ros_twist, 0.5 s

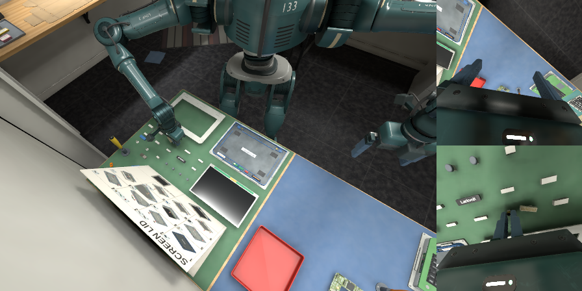R 379 -296 24, 0 0 -100, -40 -92 0, 8. L 437 368 292, 0 1 -100, 0 100 1, 110. Base. Camera 755 20 802, -45 -15 -88, -23 97 -4

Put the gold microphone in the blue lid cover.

right_twist: {linear: {x: 0.004, y: 0.029, z: 0.034}, angular: {x: 0.00, y: 0.00, z: 0.00}}
right_gripper: {position: 0.000}
left_twist: {linear: {x: 0.000, y: 0.000, z: 0.000}, angular: {x: 0.00, y: 0.00, z: 0.00}}
left_gripper: {position: 0.110}
cmd_vel: {linear: {x: 0.000, y: 0.000}, angular: {z: 0.000}}
